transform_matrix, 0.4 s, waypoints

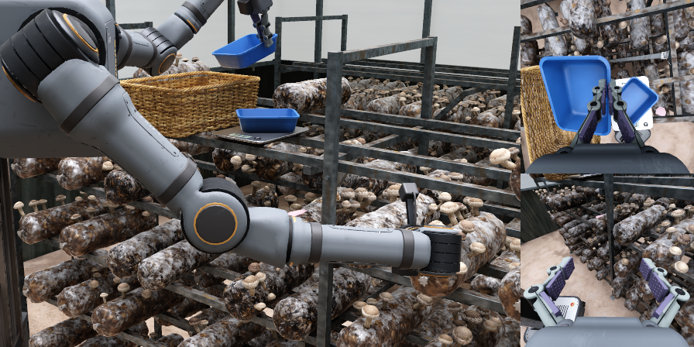R 585 -39 1117, -7 96 -29, 100 5 -9, 106. L 480 669 1418, 30 38 -87, 63 -77 -12, 2. Camera 227 -1112 1539, 13 96 -26, 99 -13 1
right matrix: 0.070 0.995 -0.071 0.585 0.293 0.047 0.955 -0.039 0.954 -0.087 -0.288 1.117; gripper: 0.106
left matrix: 0.718 0.626 0.304 0.480 0.511 -0.771 0.379 0.669 0.472 -0.117 -0.874 1.418; gripper: 0.002

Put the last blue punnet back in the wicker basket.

right matrix: 0.069 0.995 -0.071 0.585 0.293 0.048 0.955 -0.040 0.954 -0.087 -0.288 1.117
left matrix: 0.321 0.947 -0.008 0.409 0.883 -0.296 0.363 0.769 0.341 -0.124 -0.932 1.402; gripper: 0.000
